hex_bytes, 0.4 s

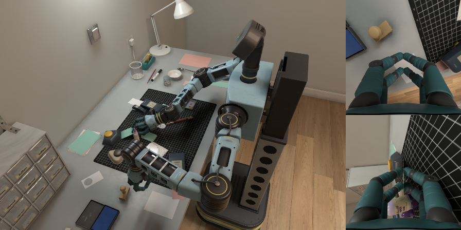R -245 953 878, -92 38 -13, 37 92 10, 0, tips 18 -7 130, 19 7 131, -19 7 131, -19 -7 130. L -167 902 524, 0 100 1, 74 0 67, 0, tips 18 6 130, 19 -7 131, -19 -6 130, -19 7 130. Camera 1740, -3 70 72, 100 4 0

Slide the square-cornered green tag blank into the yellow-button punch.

80483E82B5EF7DE80FFFF800800800800800800800800800800800800800800800800800800FFF800800800800800800800800800800800800
